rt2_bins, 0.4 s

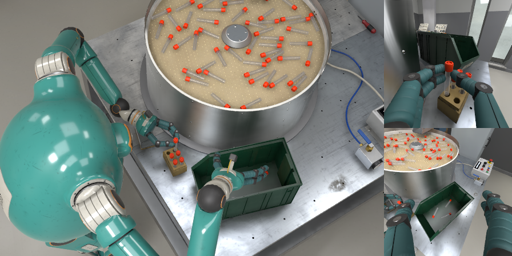R 459 -227 1105, 65 50 -57, 68 -71 15, 126, tips 0 -75 146, 12 74 147, -12 74 147. L 362 61 810, 60 -79 -9, -80 -61 3, 8, tips 0 13 146, 12 -13 146, -12 -11 146. Base. Camera 13 -798 2522, 22 45 -87, 93 -37 4

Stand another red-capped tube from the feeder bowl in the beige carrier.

0 128 128 128 128 128 128 0 128 128 128 128 128 128 128 128 128 128 128 124 128 128 128 255 128 128 128 128 128 128 128 128 128 128 128 128
